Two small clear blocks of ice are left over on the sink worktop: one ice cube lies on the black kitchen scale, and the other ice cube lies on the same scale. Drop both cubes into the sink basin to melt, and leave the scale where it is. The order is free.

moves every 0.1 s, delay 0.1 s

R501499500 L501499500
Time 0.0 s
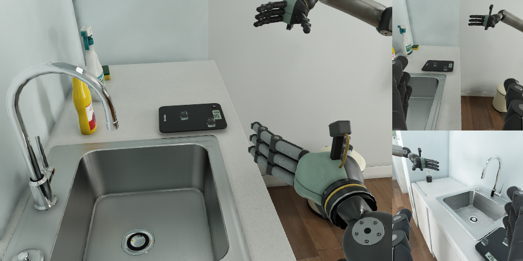C533 R563569498450507413414486548126t500425645i523574647m500574647r477574647e673584551 L543582364489507599599504511126t500576645i523426647m500426647r477426647e633552292

Ri500503499r500503499
Ri500511495r500511495
Ri500517491r500517491
Ri500521487r500521487
Ri500517489r500517489
Ri500511492r500511492
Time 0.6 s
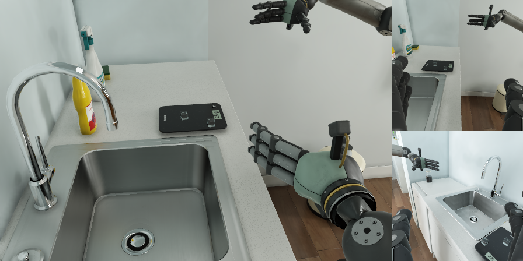C533 R563569498451507413414486548126t500425645i523592637m500574647r477592637e673584551 L543582364489507599599503511126t500576645i523426647m500426647r477426647e633552292

Ri500508494r500508494
hold
hold
R497504499501502499500t500504500m500496500
R489510497502505497500t500507500m500493500
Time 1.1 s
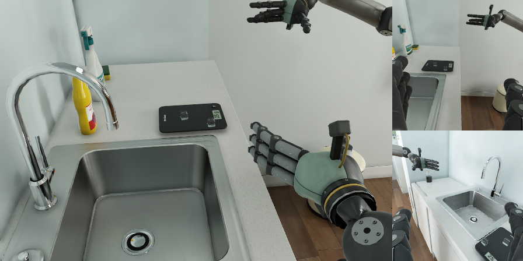C533 R563569498450507414414486549126t500424645i523603629m500574647r477603629e673584551 L543582364489507599599503511126t500576645i523426647m500426647r477426647e633552292

R480517496503508494500t500510500m500490500
R472524495505510491500t500511500m500490500
R466527494506512490500t500509500m500490500
R463529493506514490500t500508499m500490499
R462529493506514490500t500506499m500489499
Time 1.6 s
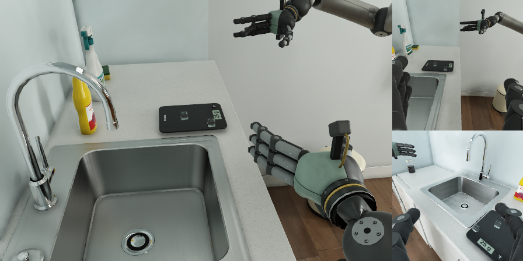C533 R548581496438521424422494562103t500438646i523603629m500559647r477603629e667584551 L543582364488507599599503511126t500576645i523426647m500426647r477426647e633552292

R462528493507514489500t500506500m500489500
R461529494507515489500t500507500m500489500
R462529493507514490500t500508500m500489500
R461530493506514489500t500509500m500488500
R462530493506514489500t500509500m500495500
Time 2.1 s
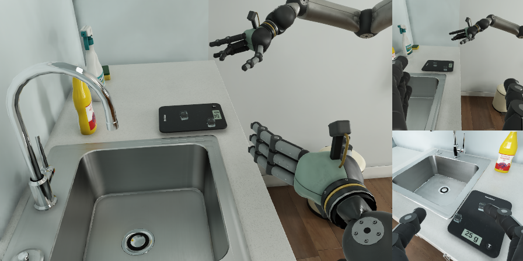C533 R526598494428542445439499580077t500447645i523603629m500542646r477603629e652585549 L543582364489507599599503511126t500576645i523426647m500426647r477426647e633552292

R464531492507514489500t500509500m500495500
R465532492507514490500t500509500
R468533493506514490500t500509500
R472533493506513490500t500500499m500494500
R478529493505511492500t500509499i500497502m500482497r500497502 L502499500
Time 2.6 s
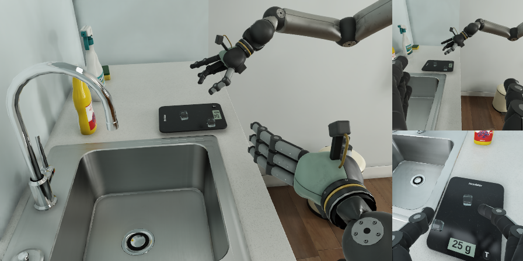C533 R506616491427561470462500592060t500459645i523603629m500536646r477603629e631588537 L542582364489507599599503511126t500576645i523426647m500426647r477426647e633552292

R483525494504509494500t500502500i500499500m500501500r500499500
R489521496504507495500t500504500m500499500
R493515498503505496500t500501500i500502498m500510501r500502498
R496509499502503498500i500501499r500501499
R500503500501502499500
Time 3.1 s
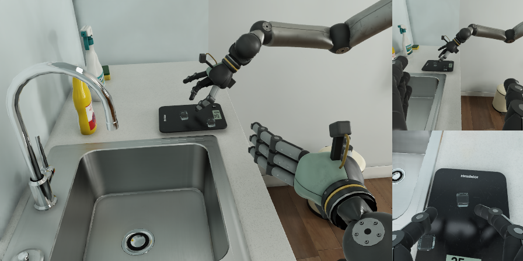C533 R498628489431570484474497597053t500462645i523602629m500533646r477602629e621590527 L543582364488507599599503511126t500576645i523426647m500426647r477426647e634552292

hold
R501498500
Ri500501500r500501500
R496504501t500504500m500496500
R489512503t500505500m500495500
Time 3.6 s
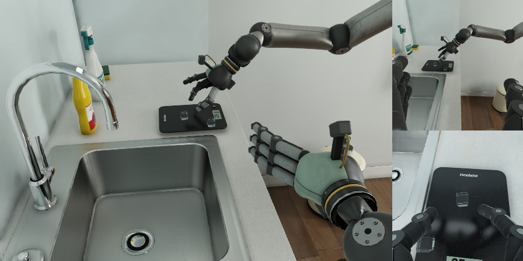C533 R498629489431571485476497597056t500463645i523603628m500536646r477603628e620591526 L543582364489507599599503511126t500576645i523426647m500426647r477426647e634552292

R486517503499499500500t500505500
R486519501t500503500i500499501m500496500r500499501
R488515500t500511498i500497502m500484497r500497502
R492511499t500502500i500499500m500498500r500499500
R496506500500500501500t500510498i500499501m500488497r500499501
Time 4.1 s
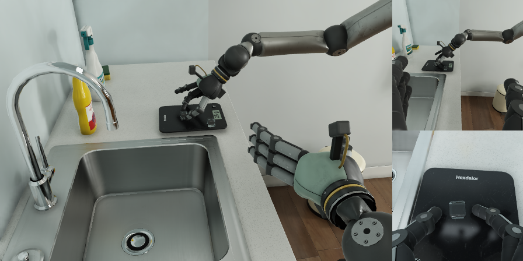C533 R490638490431571484475498597036t500471644i523601631m500524645r477601631e616590521 L542582364489507599599503511126t500576645i523426647m500426647r477426647e634552292

Rt500497501i500502498m500507502r500502498
hold
Rm500508502
hold
Ri500502498r500502498
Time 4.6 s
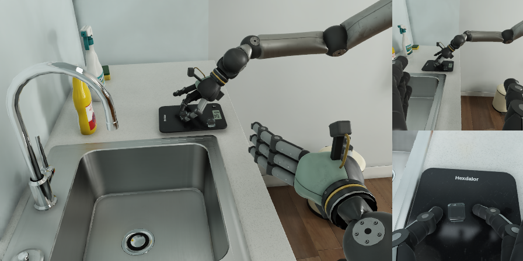C533 R489639490431570484475498597042t500469645i523598633m500529647r477598633e615590520 L543582364489507599599503511126t500576645i523426647m500426647r477426647e634552292

Ri500502498r500502498
R502498500
Ri500505496r500505496
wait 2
Rt500502500m500497500
Rt500505500m500495500
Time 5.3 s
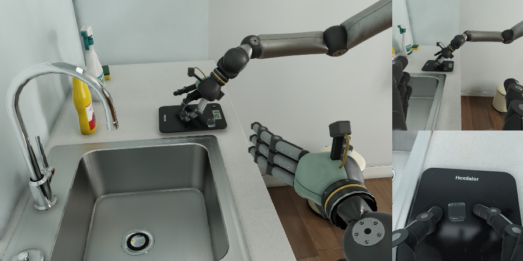C533 R490639490431570484475498597043t500469645i523601631m500530647r477601631e615590520 L543582364489507599599503511126t500576645i523426647m500426647r477426647e634552292

Rm500495500
Rt500505500m500495500
Rt500505500m500495500
Rt500505500m500495500
Rt500505500m500495500
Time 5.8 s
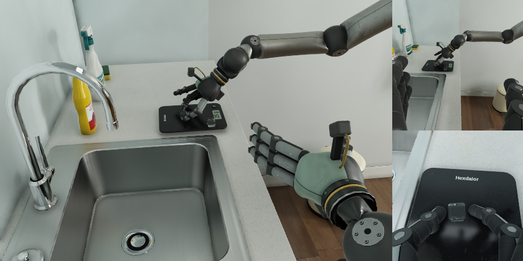C533 R490639490431570484475498597030t500475645i523602630m500522647r477602630e615590520 L543582364489507599599503511126t500576645i523426647m500426647r477426647e634552292

Rt500505500m500495500
Rt500505500m500494500
Rt500505500m500494500
Rt500503499m500494498
Rt500507497i500498502m500488495r500498502
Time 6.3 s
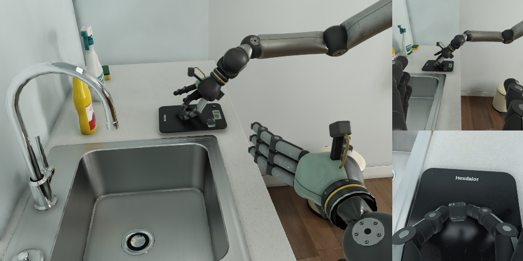C533 R490639490431570484475498597021t500480646i523602630m500518648r477602630e615590520 L543582364489507599599503511126t500576645i523426647m500426647r477426647e634552292

Rt500510495i500494505m500483492r500494505
Rt500511496i500492507r500492507
R501497500t500512496i500492506m500483493r500492506
R501490499i500493505r500493505
R500483497
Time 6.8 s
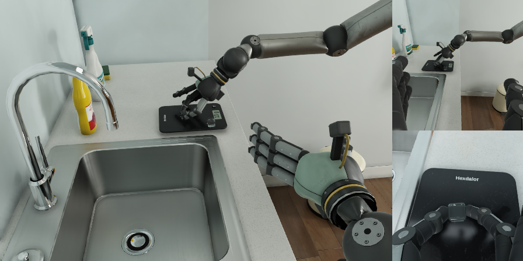C533 R490637490431570484475498597019t500480645i523590639m500517646r477590639e615590520 L543582364489507599599503511126t500576645i523426647m500426647r477426647e634552292

R499476496e492492500
R500473495e491491500
R500476496i500502499r500502499e491493499
R500482497500501499500
R500490498
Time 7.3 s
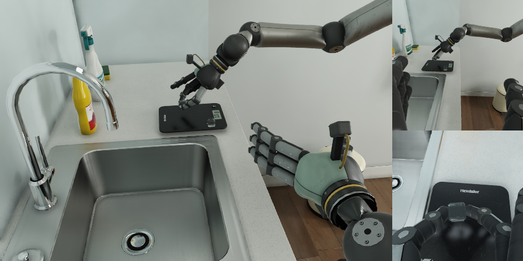C533 R489626488431571484475498597019t500480645i523587641m500517646r477587641e613587521 L543582364489507599599503511126t500576645i523426647m500426647r477426647e634552292

R501496499500500500500
hold
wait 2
R501499499
R500498489500499500500
R499497477500497500500
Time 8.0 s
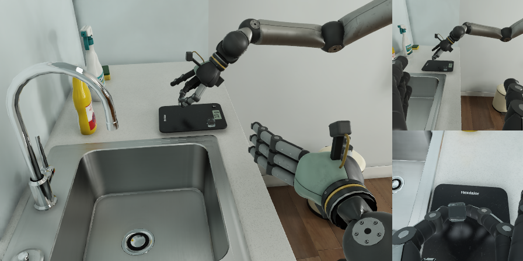C533 R489625487431571484476498597019t500480645i523589640m500517646r477589640e612587520 L543582364489507599599503511126t500576645i523426647m500426647r477426647e634552292

R500497464500495500500
R501497455500494500500
R501497449499494500500e487499477
R501498448499494500500
R501501448499494500500
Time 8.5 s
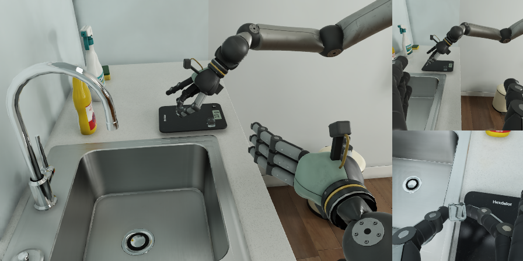C533 R488624467433571478467498594019t500480645i523589640m500517646r477589640e607588512 L543582364489507599599503511126t500576645i523426647m500426647r477426647e634552292

R501504448499493500500
R501508448500493500500
R500512451500494500500e487495471
R498518454499494500500e487493471
R496524459499494500500
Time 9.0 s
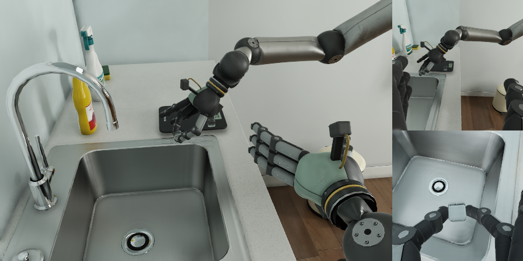C533 R487628439436571470456499590019t500480645i523589640m500517646r477589640e602587497 L543582364489507599599503511126t500576645i523426647m500426647r477426647e634552292

R495527468499495500500
R495528475499496500500
R496526484
R496522490
R497518495
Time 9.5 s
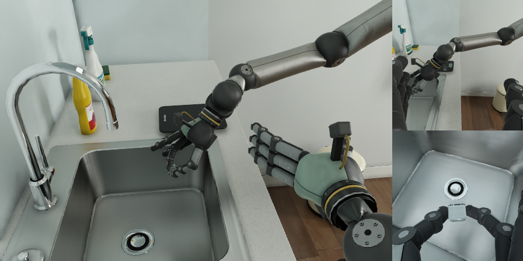C533 R483644421440571464449500586019t500480645i523589640m500517646r477589640e596583480 L543582364489507599599503511126t500576645i523426647m500426647r477426647e634552292

R498513498
R500506500
hold
hold
hold
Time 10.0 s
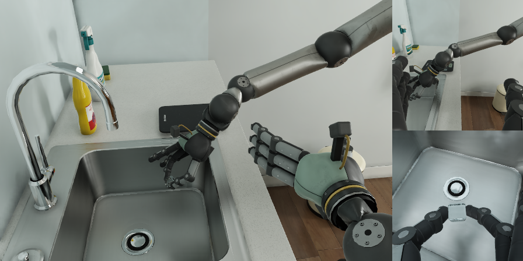C533 R482649419439571464449500586019t500480645i523589640m500517646r477589640e595582476 L543582364489507599599503511126t500576645i523426647m500426647r477426647e634552292

R502499502
hold
R502498501t500506498m500492497
R502496501t500501500m500499500
R502496502t500499500m500501500
R502496502
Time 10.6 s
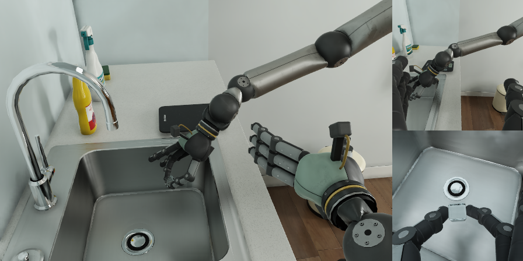C533 R482648420439571464449500586020t500480645i523589640m500518647r477589640e595582476 L543582364489507599599503511126t500576645i523426647m500426647r477426647e634552292

R503491502t500499500
R503483503t500498500m500500499
R505474508501501500500t500495500i500501499m500505500r500501499
R510465516501502500500t500492500i500507495m500509500r500507495e504505525
R515462525501504500500t500489500i500510492m500512500r500510492e508508533
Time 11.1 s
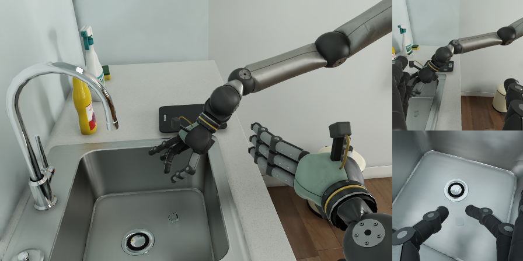C533 R482642421439571465450499586024t500477645i523589640m500519646r477589640e596584481 L543582364489507599599503511126t500576645i523426647m500426647r477426647e634552292

R520465535502505501500t500488500i500511492m500512500r500511492
R523473541502505501500t500490500i500507494m500510500r500507494
R525480544502506500500i500507494r500507494
R527486546502506500500i500504497r500504497
R527492546502506500500i500504496r500504496e521509532
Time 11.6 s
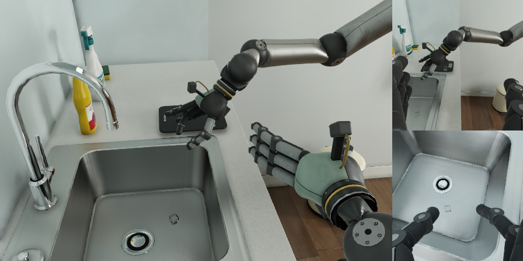C533 R493626439435571473458496591053t500464645i523599633m500534647r477599633e605591500 L543582364489507599599503511126t500576645i523426647m500426647r477426647e634552292

R527496547502506500500e522507532
R528499548502506500500e525506531
R527503546502506500500e526505529
R525505543502506500500e525503528
R522506537502505500500
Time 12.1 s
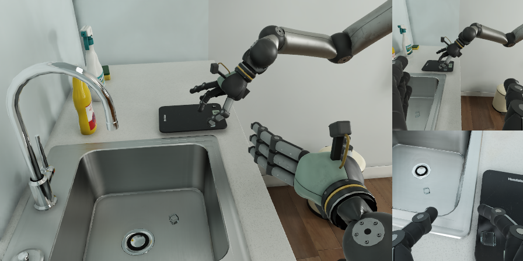C533 R508624464432572483469492595055t500463645i523602629m500536647r477602629e619595518 L543582364489507599599503511126t500576645i523426647m500426647r477426647e634552292

R518507531501504500500
R514507524501503500500e519507507
R511506518501502500500e516509501
R508504511
R504501505501501500500
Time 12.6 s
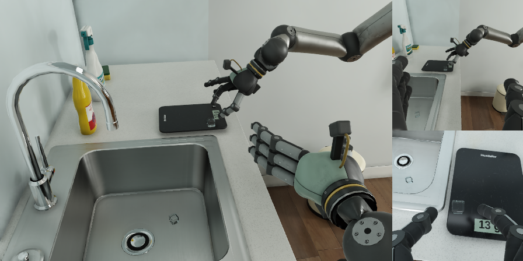C533 R517628479431572489475490596055t500463645i523602629m500536647r477602629e631598526 L543582364489507599599503511126t500576645i523426647m500426647r477426647e634552292

hold
hold
hold
R496508498t500504500m500497500
R491516496499499500500t500505500m500495500
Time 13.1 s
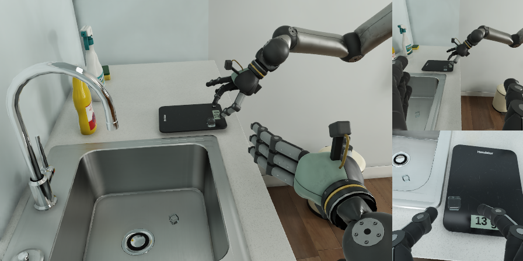C533 R518628480431572491476489596055t500463645i523602629m500536647r477602629e632598526 L543582364489507599599503511126t500576645i523426647m500426647r477426647e634552292

R490519496t500505500
R490517498t500505500m500495500
R493514498t500502500m500497500
R495509499t500506499i500498502m500492499r500498502
R498504500t500502500i500501500m500498500r500501500
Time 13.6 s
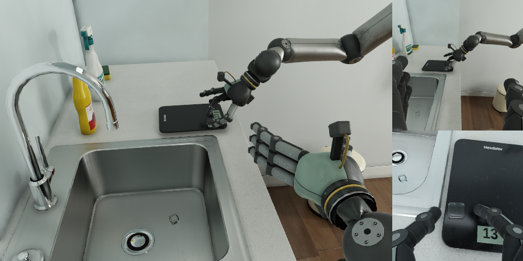C533 R512637478432572490475490596044t500468645i523602629m500530647r477602629e630599524 L543582364489507599599503511126t500576645i523426647m500426647r477426647e634552292

Rt500505499i500499501m500494499r500499501
Rt500501500i500501500m500502500r500501500
R502499500500499500500t500499500
Rt500499500
hold
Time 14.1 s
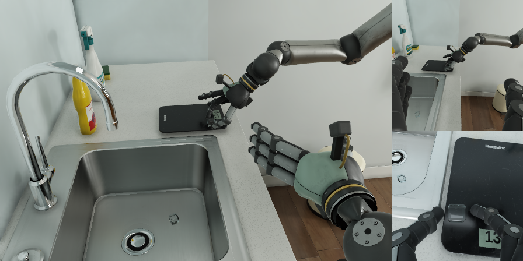C533 R512639478432572489474490596038t500471645i523602630m500527646r477602630e630599524 L543582364489507599599503511126t500576645i523426647m500426647r477426647e634552292

Rt500501500m500499500
Rt500505500m500496500
hold
Rm500496500
Rt500505500m500496500
hold
